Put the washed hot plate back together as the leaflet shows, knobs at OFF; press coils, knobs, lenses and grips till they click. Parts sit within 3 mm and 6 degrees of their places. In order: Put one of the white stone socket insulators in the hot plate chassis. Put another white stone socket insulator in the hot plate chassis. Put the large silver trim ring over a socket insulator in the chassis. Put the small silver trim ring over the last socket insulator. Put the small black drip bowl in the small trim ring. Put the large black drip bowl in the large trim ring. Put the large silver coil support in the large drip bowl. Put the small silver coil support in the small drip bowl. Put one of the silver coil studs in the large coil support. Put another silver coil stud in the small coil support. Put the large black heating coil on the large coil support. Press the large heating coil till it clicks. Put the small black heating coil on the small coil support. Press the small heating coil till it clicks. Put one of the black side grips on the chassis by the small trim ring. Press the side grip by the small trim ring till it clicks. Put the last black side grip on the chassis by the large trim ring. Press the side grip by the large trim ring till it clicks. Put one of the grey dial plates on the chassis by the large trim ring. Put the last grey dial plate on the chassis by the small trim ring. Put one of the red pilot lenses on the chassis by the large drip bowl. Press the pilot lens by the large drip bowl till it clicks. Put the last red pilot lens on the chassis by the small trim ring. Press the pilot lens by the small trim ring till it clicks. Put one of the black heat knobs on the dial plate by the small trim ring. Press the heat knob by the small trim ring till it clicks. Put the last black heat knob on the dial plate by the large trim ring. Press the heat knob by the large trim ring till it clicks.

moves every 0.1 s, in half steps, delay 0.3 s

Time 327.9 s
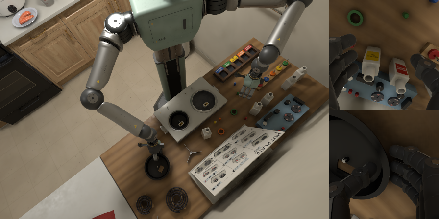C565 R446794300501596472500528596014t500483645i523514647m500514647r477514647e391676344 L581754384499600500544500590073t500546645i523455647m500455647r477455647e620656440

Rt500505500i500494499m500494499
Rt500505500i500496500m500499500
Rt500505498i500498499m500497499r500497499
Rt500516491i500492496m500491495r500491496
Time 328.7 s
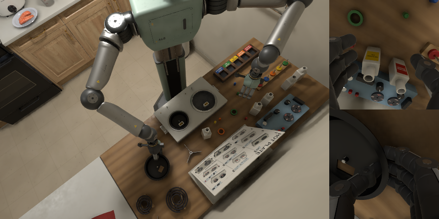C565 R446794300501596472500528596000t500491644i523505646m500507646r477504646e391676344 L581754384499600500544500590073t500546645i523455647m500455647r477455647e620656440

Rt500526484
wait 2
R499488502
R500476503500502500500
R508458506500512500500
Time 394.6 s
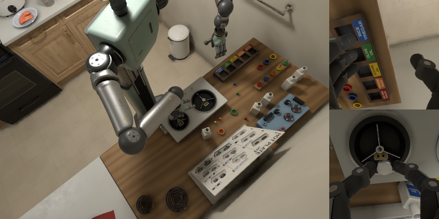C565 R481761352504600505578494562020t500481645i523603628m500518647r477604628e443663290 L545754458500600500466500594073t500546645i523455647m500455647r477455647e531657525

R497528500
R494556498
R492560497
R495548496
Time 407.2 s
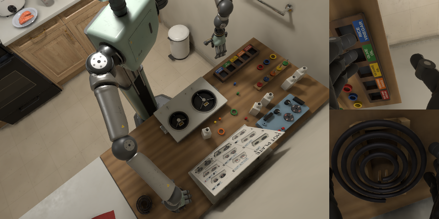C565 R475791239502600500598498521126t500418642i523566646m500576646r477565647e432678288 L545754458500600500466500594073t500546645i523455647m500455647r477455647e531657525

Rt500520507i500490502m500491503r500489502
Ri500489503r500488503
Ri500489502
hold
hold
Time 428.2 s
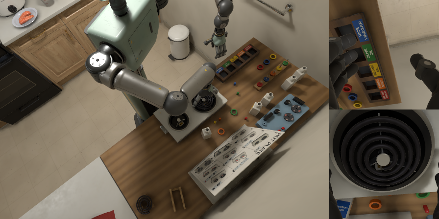C565 R522773384502600501579498561126t500416640i523581642m500581642r477581643e482670329 L545755458500600500466500594073t500546645i523455647m500455647r477455647e532657525

R455466434t500509505i500493504m500494504r500492504
R442476409500498500500t500511504i500490504m500491504r500489503e447478418
R434496397t500512503i500489503m500489503r500488502e434482412
R430504392t500508501i500490501m500490501r500494501e424488415
R432504393500498500500t500503500i500494500m500495500r500496500e413490416
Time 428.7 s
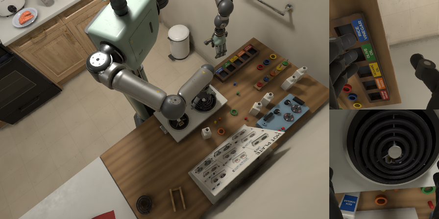C565 R517769376502600501579498561126t500421643i523577645m500577645r477576646e475667316 L545755458499600500466500594073t500546645i523455647m500455647r477455647e532657525

R434504397t500501500m500497500e412492428
R430506394t500502500m500499500e405490433
R430504392t500501500i500499500m500499500
R430506389500498500500t500508502i500495501m500494501r500495501
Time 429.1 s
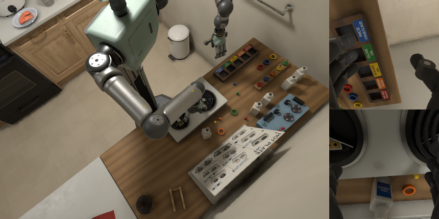C565 R502769352502600501578498563118t500431645i523566647m500566647r477566647e457664298 L545754458500600500466500594073t500546645i523455647m500455647r477455647e531657525

R432506393t500501499i500501500m500500499r500501500
R430506392t500500499i500501500m500501500r500501500e396488467
R433504394
R434504392499498502500i500501500
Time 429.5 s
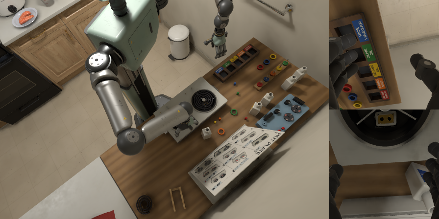C565 R488771329502600501577497563111t500434646i523563647m500563647r477563647e433663286 L545754458500600500466500594073t500546645i523455647m500455647r477455647e531657525

R432506393
R432504393
R435504395
R434504392500498500500e433496504
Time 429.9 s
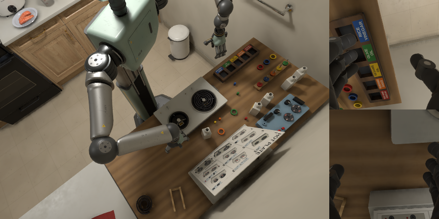C565 R476772308502600501577498564115t500433645i523565647m500565647r477565647e416661282 L545754458500600500466500594073t500546645i523455647m500455647r477455647e532657525

R435504395e442494505
R433504394e455498505
R435504395e460508509
R435504395498498499500
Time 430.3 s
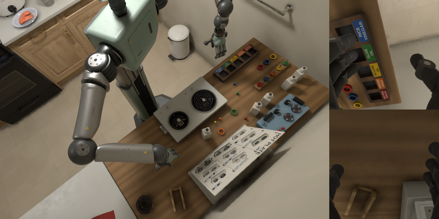C565 R459773282502600502576498565115t500433645i523566647m500565647r477565647e395660283 L545754458500600500466500594073t500546645i523455647m500455647r477455647e532657525

R432506396
R434504392
R436502394499498502500
R438506401
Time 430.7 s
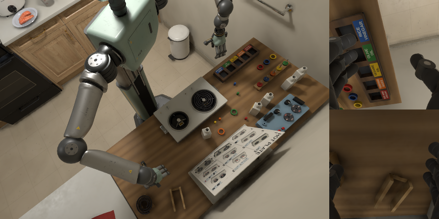C565 R445775258502600502576497565115t500433645i523566647m500565647r477565647e387662284 L545754458500600500466500594073t500546645i523455647m500455647r477455647e532657525

R453520427
R467534454
R485524478
R497506495
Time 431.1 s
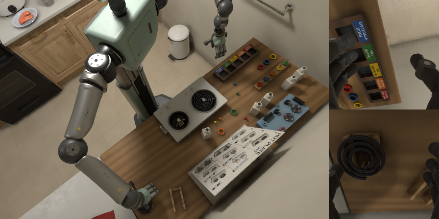C565 R433776238502600502575497566115t500433645i523566647m500565647r477565647e389663284 L545754458500600500466500594073t500546645i523455647m500455647r477455647e532657525

R500498503
hold
hold
hold
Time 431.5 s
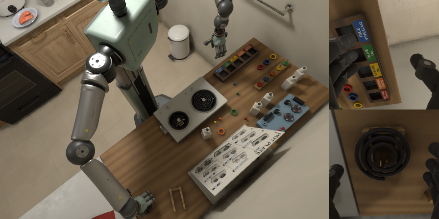C565 R429781231501600502575498566115t500433645i523566647m500565647r477565647e394666283 L545754458500600500466500594073t500546645i523455647m500455647r477455647e532657525

R502498504
hold
R501496506
R499496504
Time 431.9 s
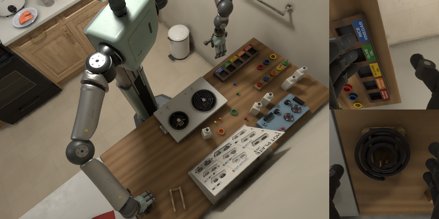C565 R429781232501600501575498566115t500433645i523566647m500565647r477565647e394666283 L545754458500600500466500594073t500546645i523455647m500455647r477455647e532657525

hold
hold
R497514500498504499500
R498528499498510499500
R497530500e522514497
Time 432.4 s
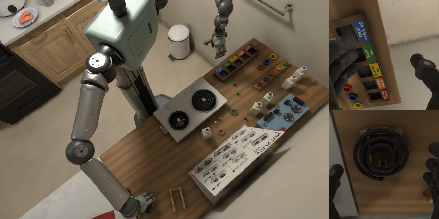C565 R430781232501600501575498566115t500433645i523566647m500565647r477565647e394666283 L545754458500600500466500594073t500546645i523455647m500455647r477455647e532657525

R500524500500504500500e523508500
R500518500
R499514504
R496508502
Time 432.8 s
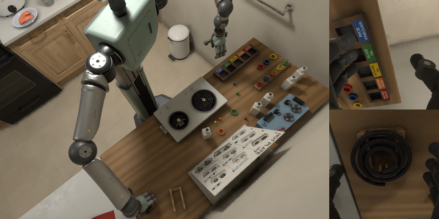C565 R429787231502600501578498563115t500433645i523566647m500565647r477565647e397668283 L545754458500600500466500594073t500546645i523455647m500455647r477455647e532657525

hold
hold
R499498504
Rt500502500i500499500m500499500r500499500
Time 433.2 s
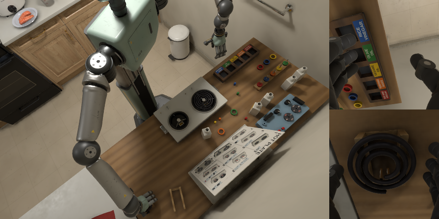C565 R429789231502600501578498562115t500433645i523566647m500565647r477565647e398669283 L545754458500600500466500594073t500546645i523455647m500455647r477455647e532657525

Rt500505500i500495500m500496500r500496500
Rt500505500
Ri500496500m500496500r500496500
Rt500502500i500496500m500496500r500496500
Rt500502500i500496500m500496500r500496500
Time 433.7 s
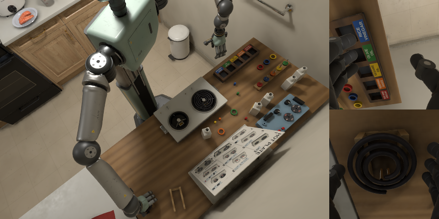C565 R429790231502600501578498562107t500438645i523561647m500562647r477561647e398669283 L545754458500600500466500594073t500546645i523455647m500455647r477455647e532657525

Rt500502500i500495500m500496500r500496500
Rt500503500i500495500m500496500r500496500
Rt500499500i500495500m500501500r500496500
Rt500498500i500495500r500496500
Ri500495500r500496500
Ri500495500r500496500
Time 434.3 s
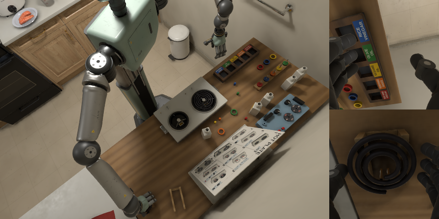C565 R429790231502600501578498562101t500439645i523554647m500558647r477555647e398669283 L545754458500600500466500594073t500546645i523455647m500455647r477455647e532657525

Ri500499500r500496500
Ri500501500r500496500
Rr500496500
Rt500508500i500498500m500499500r500499500
Rt500518501i500493500m500494501r500495500
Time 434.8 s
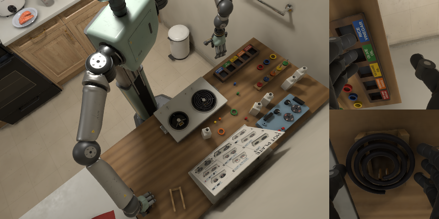C565 R429790231502600501578498562105t500437645i523551647m500559647r477550647e398669283 L545754458500600500466500594073t500546645i523455647m500455647r477455647e532657525

Rt500525500i500488500m500489501r500490500
Rt500526500i500486500m500489501r500486500
Ri500484500m500488501r500484500
Rt500525500
hold
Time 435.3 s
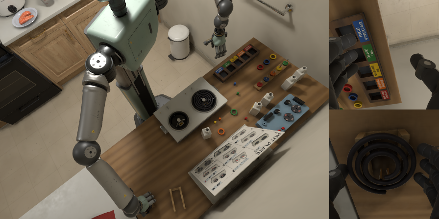C565 R429790231502600501578498562098t500442645i523551647m500557647r477551647e398670283 L545754458500600500466500594073t500546645i523455647m500455647r477455647e532657525

hold
R499474502
R501450506
R508428522
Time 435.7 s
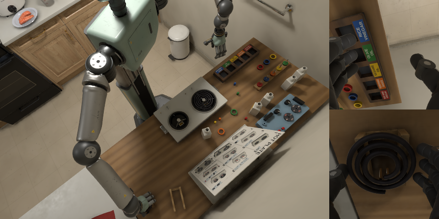C565 R429790231502600501578498562097t500441645i523550647m500556647r477550647e398670283 L545754458500600500466500594073t500546645i523455647m500455647r477455647e532657525

R517420546
R531444578
R545474604
R548490617
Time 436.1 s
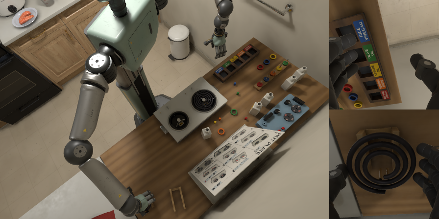C565 R431779234502600500578498562097t500441645i523550647m500556647r477550647e392665283 L545754458500600500466500594073t500546645i523455647m500455647r477455647e532657525

R550492618
R550492618
R548492617e514498496
R548492617500498497500e527492491
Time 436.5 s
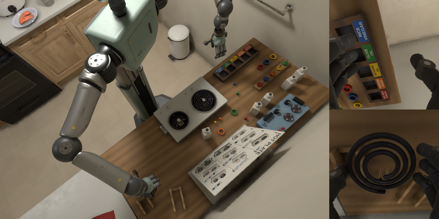C565 R441773259502600500578499562097t500441645i523550647m500556647r477550647e383662285 L545754458500600500466500594073t500546645i523455647m500455647r477455647e532657525

R548492617e537496491
R549490615
R547492616
R548492614
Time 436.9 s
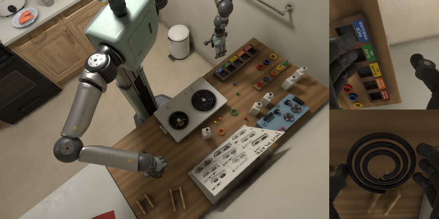C565 R452772284503600499578498563097t500441645i523550647m500556647r477550647e387661284 L545754458500600500466500594073t500546645i523455647m500455647r477455647e532657525

R547492616
R548492614500500500500e605506499
R546492613e613506505
R548492614e621508514
